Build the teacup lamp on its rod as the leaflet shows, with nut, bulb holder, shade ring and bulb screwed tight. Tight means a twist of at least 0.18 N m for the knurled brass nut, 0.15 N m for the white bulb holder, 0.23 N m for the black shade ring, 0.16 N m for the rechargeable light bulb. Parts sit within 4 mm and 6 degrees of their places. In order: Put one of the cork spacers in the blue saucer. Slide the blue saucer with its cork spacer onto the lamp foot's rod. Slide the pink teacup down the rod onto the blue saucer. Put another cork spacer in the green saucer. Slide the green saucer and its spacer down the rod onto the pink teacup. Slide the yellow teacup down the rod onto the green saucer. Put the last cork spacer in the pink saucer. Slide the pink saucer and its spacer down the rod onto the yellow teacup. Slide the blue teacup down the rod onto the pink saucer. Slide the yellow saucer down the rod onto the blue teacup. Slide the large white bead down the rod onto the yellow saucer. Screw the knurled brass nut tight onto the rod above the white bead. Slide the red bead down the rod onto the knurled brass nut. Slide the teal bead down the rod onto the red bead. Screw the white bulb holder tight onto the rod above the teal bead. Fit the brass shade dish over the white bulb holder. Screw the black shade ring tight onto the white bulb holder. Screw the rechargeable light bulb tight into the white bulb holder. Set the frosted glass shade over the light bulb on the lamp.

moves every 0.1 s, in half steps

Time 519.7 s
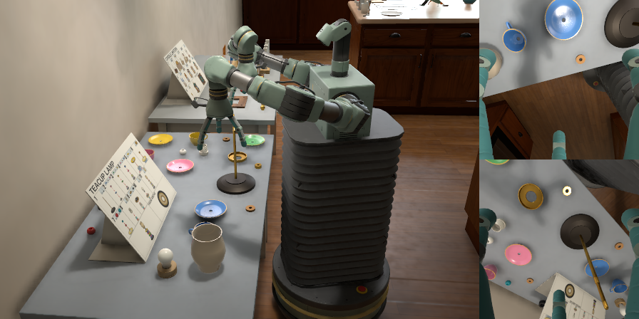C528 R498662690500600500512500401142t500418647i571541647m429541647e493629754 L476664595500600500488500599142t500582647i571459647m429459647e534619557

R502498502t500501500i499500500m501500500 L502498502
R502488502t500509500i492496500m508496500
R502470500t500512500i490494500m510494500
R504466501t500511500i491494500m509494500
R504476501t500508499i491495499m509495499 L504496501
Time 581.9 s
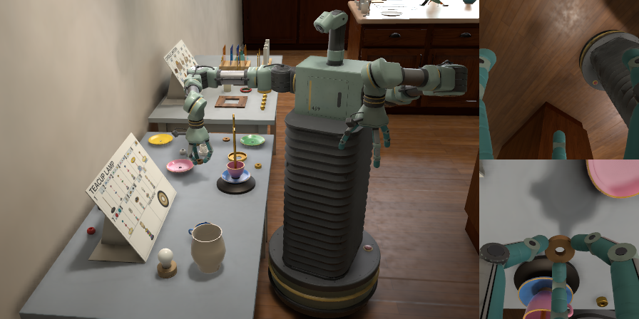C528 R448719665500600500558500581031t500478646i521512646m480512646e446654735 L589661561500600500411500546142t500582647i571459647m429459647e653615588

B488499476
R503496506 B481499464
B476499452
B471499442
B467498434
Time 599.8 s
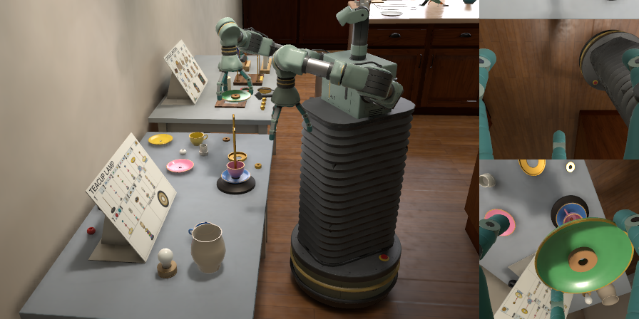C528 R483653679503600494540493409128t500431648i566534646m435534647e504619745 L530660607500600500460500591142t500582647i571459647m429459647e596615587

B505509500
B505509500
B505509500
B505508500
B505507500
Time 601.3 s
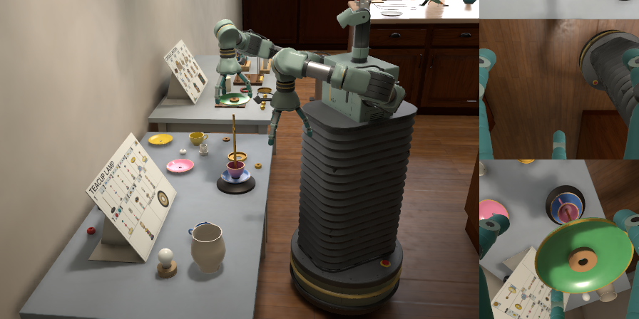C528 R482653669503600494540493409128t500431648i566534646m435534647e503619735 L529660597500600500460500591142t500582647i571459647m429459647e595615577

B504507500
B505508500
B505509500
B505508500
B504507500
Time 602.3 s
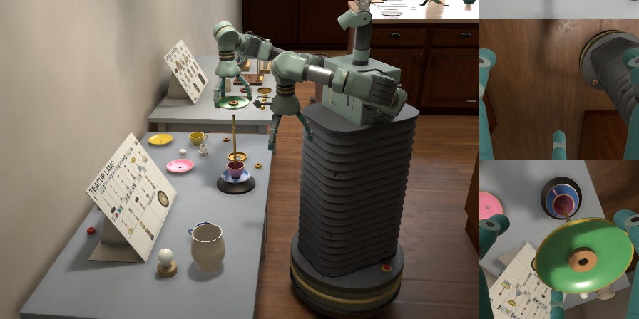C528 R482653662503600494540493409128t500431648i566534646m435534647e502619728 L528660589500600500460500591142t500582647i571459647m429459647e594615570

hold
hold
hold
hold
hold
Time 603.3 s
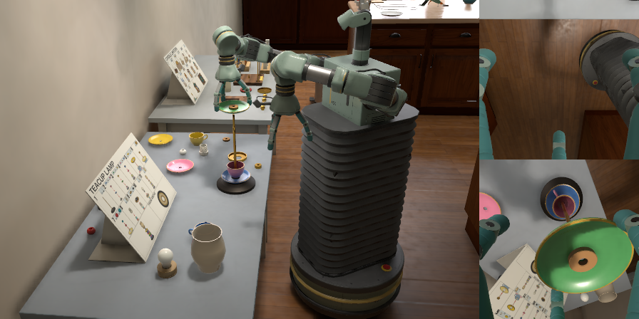C528 R482657661503600494540493409128t500431648i566534646m435534647e501622728 L528661589500600500460500591142t500582647i571459647m429459647e594615570

hold
hold
hold
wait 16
R502508502
R502516500
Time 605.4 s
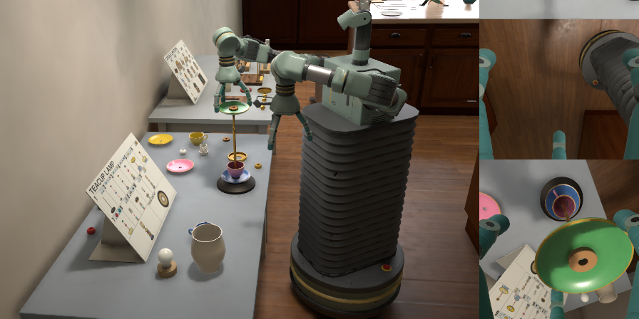C528 R482658661503600494540493409128t500431648i566534646m435534647e500623728 L528660589500600500460500591142t500582647i571459647m429459647e594615570

R502522500
R500522502
R500522502
R503526504
R503534504
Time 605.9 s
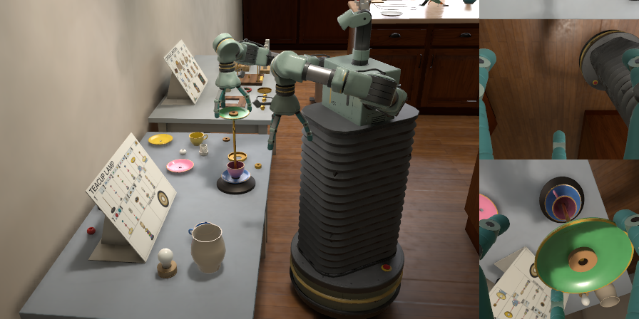C528 R482664661503600494540493409128t500431648i566534646m435534647e499628729 L528660589500600500460500591142t500582647i571459647m429459647e594615570

R503542504
R503554504498500500500
R503562504496500499500
R503574504485500495500
R501582506476500490500
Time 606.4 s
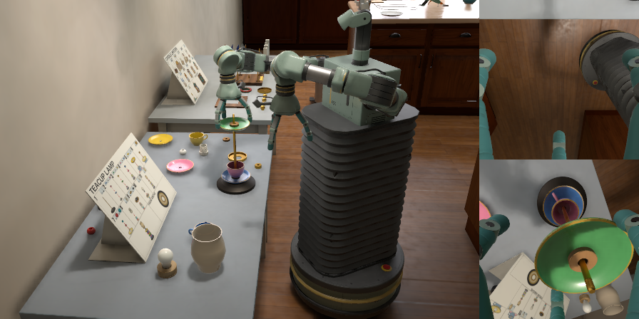C528 R482676661504600491540490409128t500431648i566534646m435534647e496638732 L528660589500600500460500591142t500582647i571459647m429459647e594615570

R501592506476502488500
R501598506480502491500
R501602504
R502604502
R502600502
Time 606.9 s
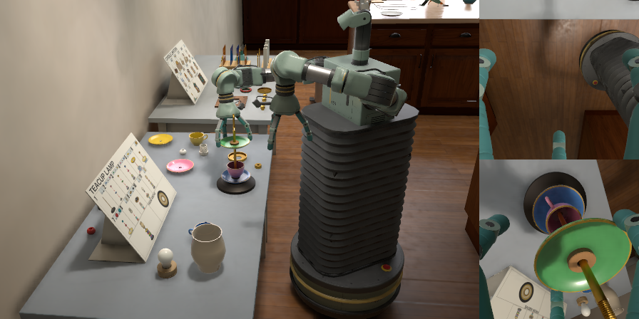C528 R481698661509597479539477411128t500431648i566534646m435533647e494658739 L528660589500600500460500591142t500582647i571459647m429459647e594615570

R504592501e508572501
R502578502
R502564502
R502546502
R502532502
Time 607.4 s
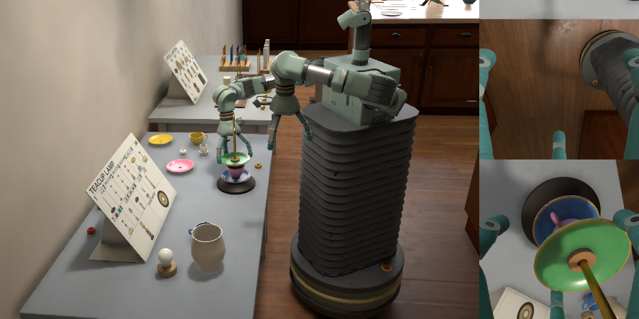C528 R482715661509597479539477411128t500431648i565534647m435533647e496670740 L528660589500600500460500591142t500582647i571459647m429459647e594615570

R502518502
R502510502
hold
R500500502
Rt500497500i493500502m506500502
R500500502t500491499i500504501m500504501
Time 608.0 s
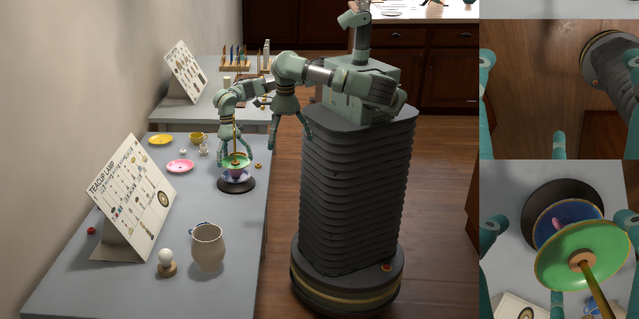C528 R482718661509597479539477411128t500431648i566534646m435534647e496672740 L528660589500600500460500591142t500582647i571459647m429459647e594615570

Rt500488498i504506500m496506500
Rt500491499i504506500m495506500
Ri504505499m496505499
Ri501501500m499502500
hold
Rm500499500
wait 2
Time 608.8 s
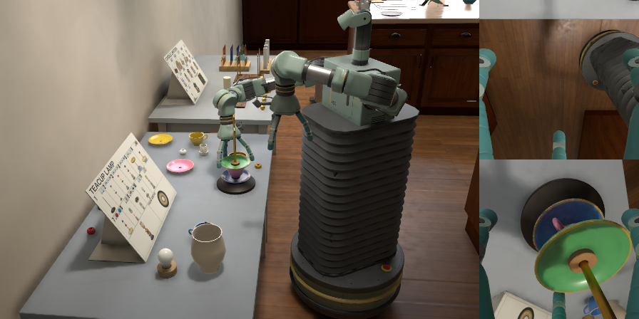C528 R482718661509597479539477411142t500419647i570541646m430540647e496672740 L528660589500600500460500591142t500582647i571459647m429459647e594615570

R501474504
R498452511t500504500i496498500m504498500
R491438528500498500500t500511500i489494500m511494500
R482442550502498500500t500511500i490494500
R467450579504498501500t500509500i490494500m510495500
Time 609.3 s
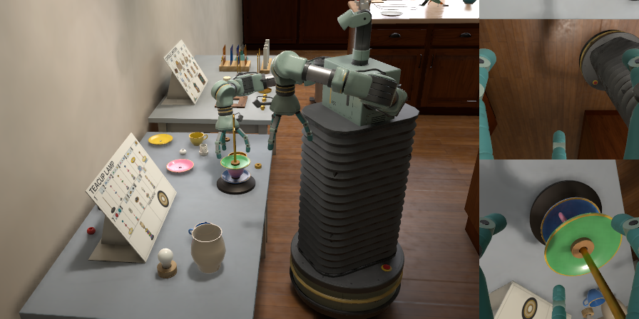C528 R480710665509597479539477411126t500429647i561535647m439535647e495667743 L528660589500600500460500591142t500582647i571459647m429459647e594615570

R457460603507496503500t500506500i490494500m510495500
R451472610505484505500t500505500i490494500m510494500
R452482608503468508500t500505499i496498500m504498500
R454494596502450512500t500507499i496498500m504498500
R456502585502436514500t500508500m502498500
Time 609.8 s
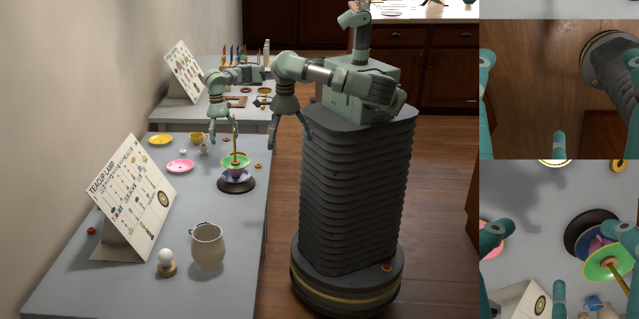C528 R469704688507598483558482420102t500439647i551529647m449530647e495659759 L528660589500600500460500591142t500582647i571459647m429459647e594615570

R456512583503422516500t500502501i490494500m510494500
R452518584503410516500t500499500i499499500m501499500
R449520588501400516500t500499500i498499500m502499500
R447520591501396516500t500503500i503502500m497502500
R449520590503394516500t500504500
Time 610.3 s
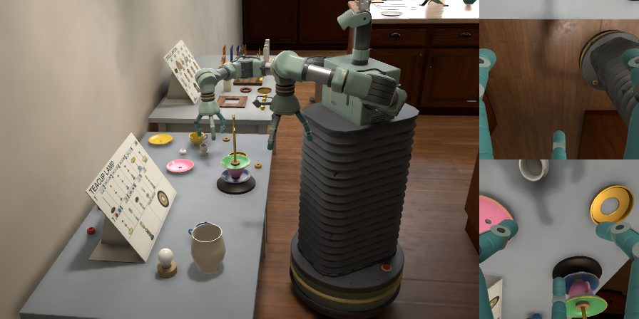C528 R459708705506599488594491468095t500441647i547527647m453527647e497655769 L528660589500600500460500591142t500582647i571459647m429459647e594615570

R449522590503394516500
R449522590504394513500
R449522590504394511500
R449520588504394511500
R449520588504394509500
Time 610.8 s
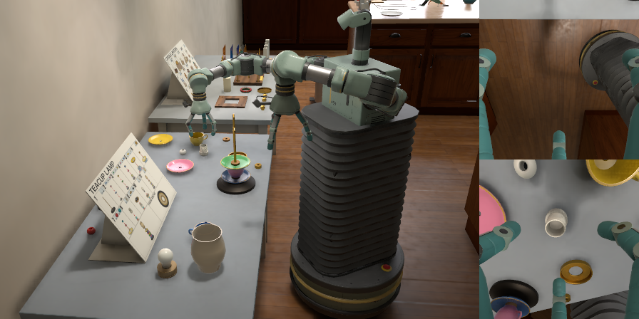C528 R447714724503600494590500544095t500444647i548528647m452528647e499652774 L528660589500600500460500591142t500582647i571459647m429459647e594615570

R450520586506398509500
R454520583505404507500
R462518570505416507500
R468518559505430505500
R476522547505444503500
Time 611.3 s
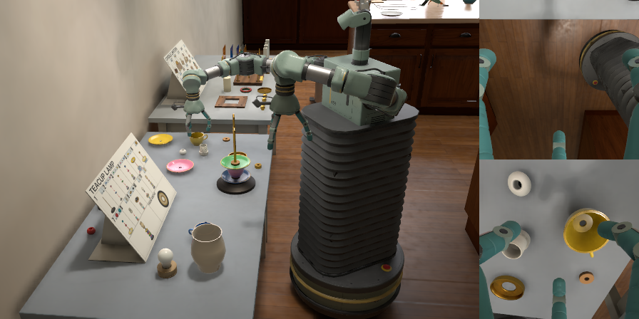C528 R437719742501600499539501592095t500444647i548528647m452528647e499652775 L528660590500600500460500591142t500582647i571459647m429459647e594615570

R482524536502454502500
R490520522502470502500
hold
R501500504
hold
hold
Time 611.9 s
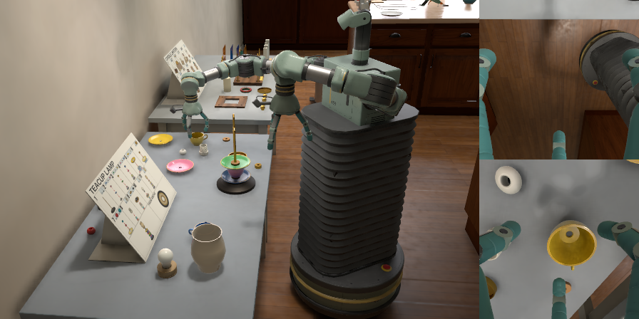C528 R435722746500600500522500597095t500444647i548528647m452528647e499654774 L528660590500600500460500591142t500582647i571459647m429459647e594615570

hold
hold
hold
R506496497
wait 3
R506516499500498500500
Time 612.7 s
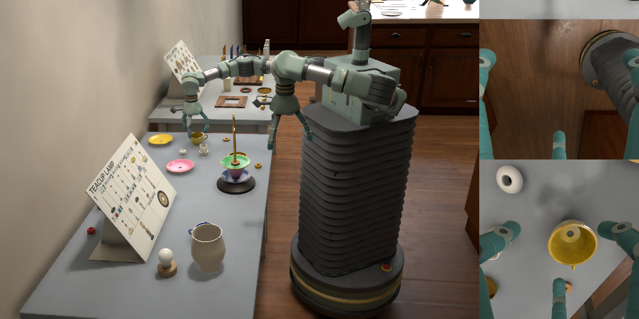C528 R435722745500600500523500597095t500444647i548528647m452528647e499653774 L528660590500600500460500591142t500582647i571459647m429459647e594615570

R508534499
R508542499
R506536499500498500500
R504528499
R504520499t500504500i497498500m503498500
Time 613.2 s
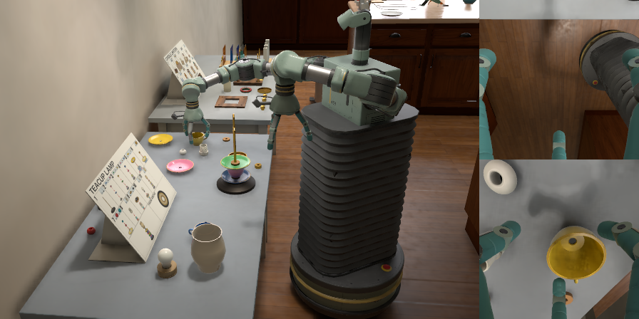C528 R435730745500600500521500598095t500444647i548528647m452528647e499658774 L528660590500600500460500591142t500582647i571459647m429459647e594615570

R504512499t500511500i490494500m510494500
Rt500511500
Rt500510500i490494500m510494500
Rt500500499i498499500m501499500
Rt500501499i494497499m506498499
Rt500502499i492497498m508497498
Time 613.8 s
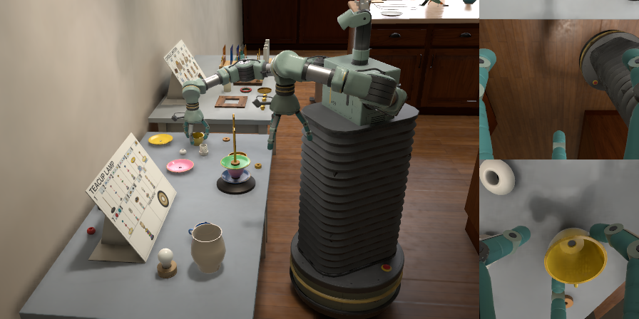C528 R435732745500600500521500598077t500455647i542523647m459522647e499659774 L528660590500600500460500591142t500582647i571459647m429459647e594615570

hold
Rm508497499
R504496499i492498499
hold
hold
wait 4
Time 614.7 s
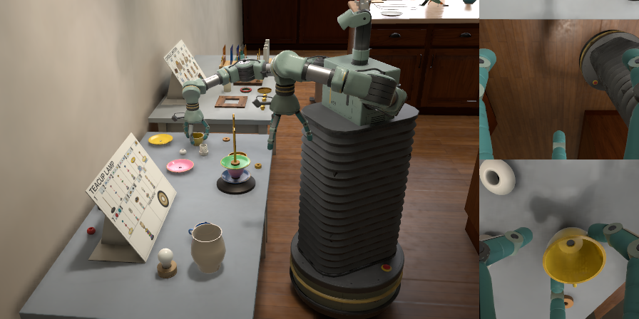C528 R436732745500600500521500598073t500458646i541521646m459520646e499659774 L528660590500600500460500591142t500582647i571459647m429459647e594615570

R504484499
R504472499
R506454497
R508442490500496500500
R517426473500490500500
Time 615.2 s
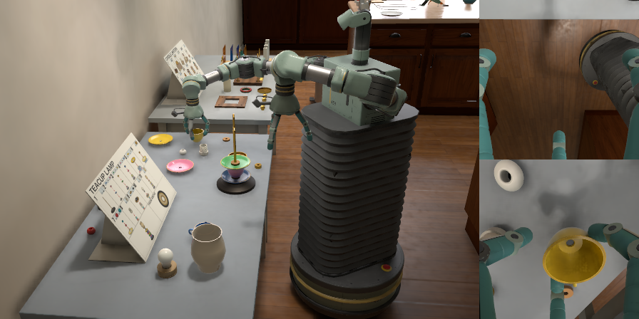C528 R436725744500600500520500598073t500458646i541521646m459520646e499655775 L528660590500600500460500591142t500582647i571459647m429459647e594615570

R528414454500484500500
R541404434500478500500
R550402418500472500500
R555402409500468500500
R556404405500466500500
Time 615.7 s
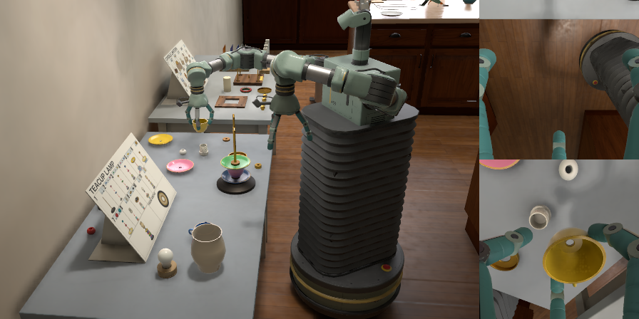C528 R445705729500600500501500600073t500458646i541521646m459520646e499644775 L528660590500600500460500591142t500582647i571459647m429459647e594615570

R556406405500468500500
R558408402500468498500
R558408404500466498500
R558408402500466498500
R558408404500466500500
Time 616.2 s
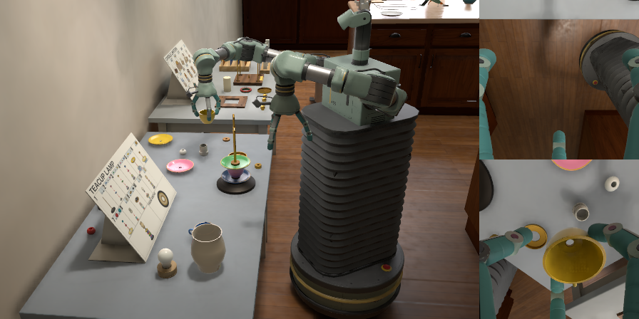C528 R456686708500600500477500597073t500458646i541521646m459520646e499632766 L528660589500600500460500591142t500582647i571459647m429459647e594615570

R556408405500466500500
R558408404500466500500e502450422
R556406405500466500500
R556408405500468500500
R556408405500468500500
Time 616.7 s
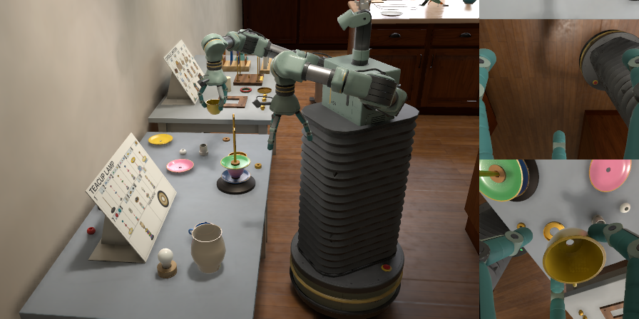C528 R468667687500600500453500588073t500458646i541521646m459520646e500620751 L528660589500600500460500591142t500582647i571459647m429459647e594615570

R558408404500468500500
R558408404500466500500
R558412404500466500500
R556418405500466500500
R556442407498466500500
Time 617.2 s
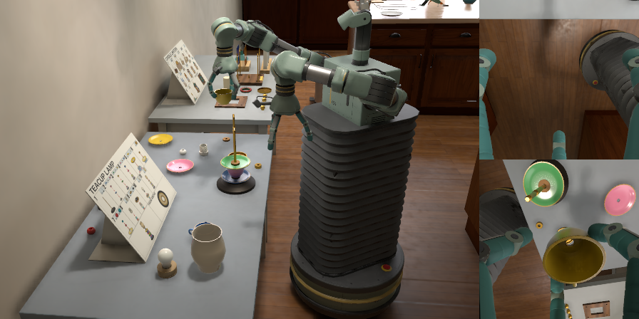C528 R480648666500600500433500574073t500458646i541521646m459520646e507607731 L528660589500600500460500591142t500582647i571459647m429459647e594615570

R553468411498468500500
R547494424500474500500
R538508440500478500500
R527520459500484500500
R519524472498488500500
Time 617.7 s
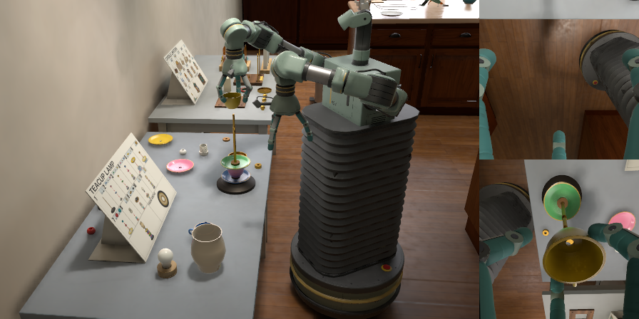C528 R488649651500600501421500561073t500458646i541521646m459520646e512605716 L528661589500600500460500591142t500582647i571459647m429459647e594615570

R512520486
hold
hold
hold
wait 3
R501498508
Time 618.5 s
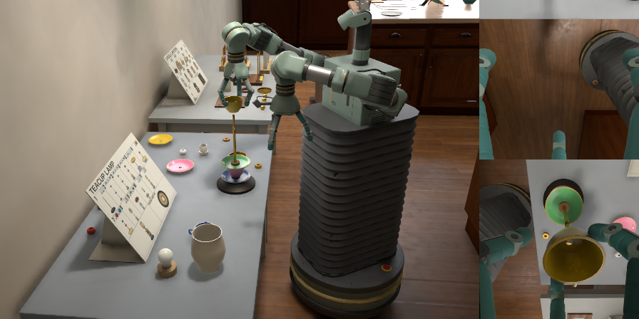C528 R489651650500600500420500559073t500458646i541521646m459520646e512607715 L528660589500600500460500591142t500582647i571459647m429459647e594615570

hold
hold
hold
hold
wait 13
R503508504
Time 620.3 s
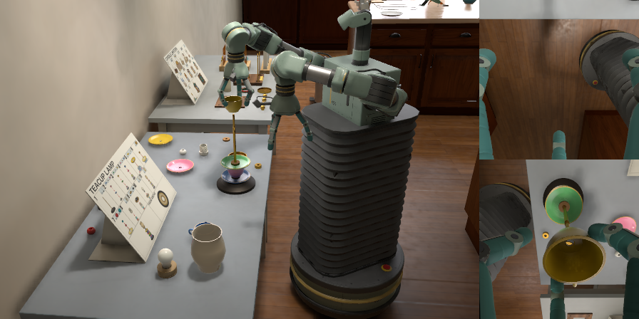C528 R489651650500600500420500559073t500458646i541521646m459520646e512607716 L528660589500600500460500591142t500582647i571459647m429459647e594615570

R503518504
R503526504
R501524504
R501526504
R503530504
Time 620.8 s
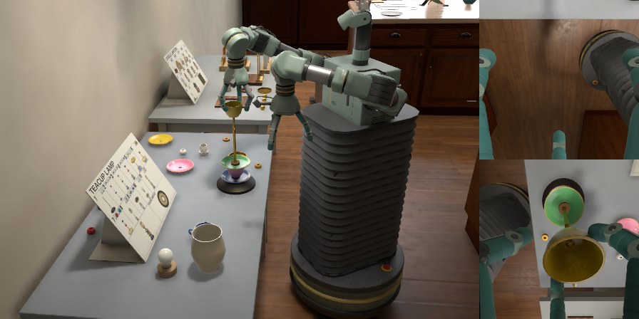C528 R489656650500600500420500559073t500458646i541521646m459520646e509610717 L528660589500600500460500591142t500582647i571459647m429459647e594615570

R505540503
R503548504500500500500e478542500
R504562501e476550500
R504570501503500504500
R504572501511500516500
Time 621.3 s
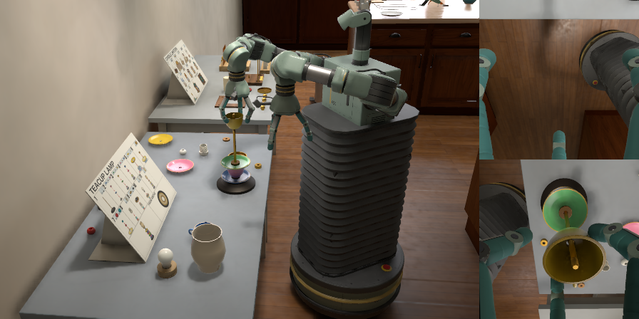C528 R489669650499600501420499559073t500458646i541521646m459520646e505618718 L528661589500600500460500591142t500582647i571459647m429459647e594615570

R506570501519500527500
R508564499524500534500
R508564499527500538500
R506568499527500536500
R504580501522500531500
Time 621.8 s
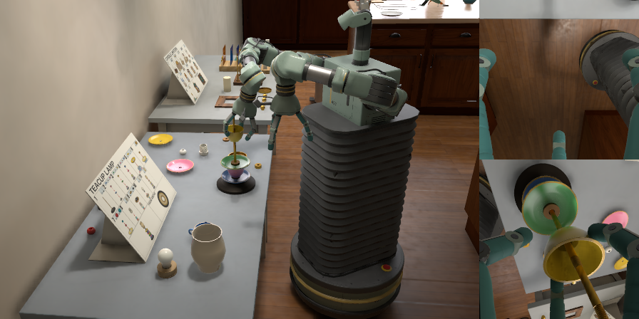C528 R490684650475595519424468556072t500458646i541520646m459520646e507620710 L528660589500600500460500591142t500582647i571459647m429459647e594615570

R502590502514500520500
R503596504
R501588504
R503574504
R503554504e491548494
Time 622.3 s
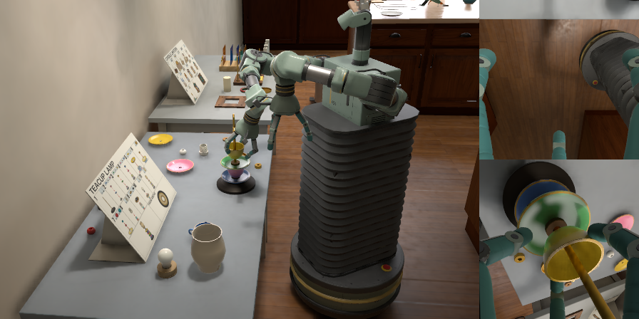C528 R489703650469592523426461555072t500458646i541520646m459520646e506631705 L528661589500600500460500591142t500582647i571459647m429459647e594615570

R503538504
R502522502
R500512502
hold
R501502504
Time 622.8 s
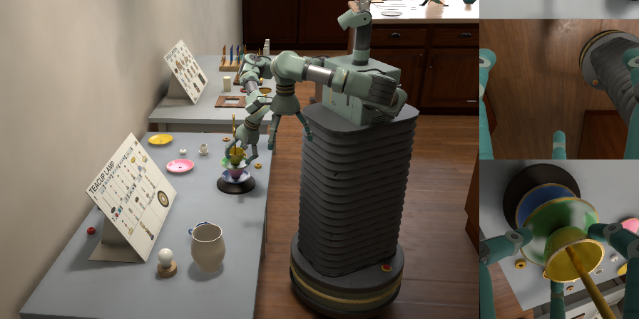C528 R489707650469592523426461555072t500458646i541520646m459520646e505635705 L528660589500600500460500591142t500582647i571459647m429459647e594615570

Rt500497501i496501500m504501500
R503502504t500491500i502504500m498504500
Rt500488500i506506500m494507500
Rt500490500i506506500m493506500
Ri505504500
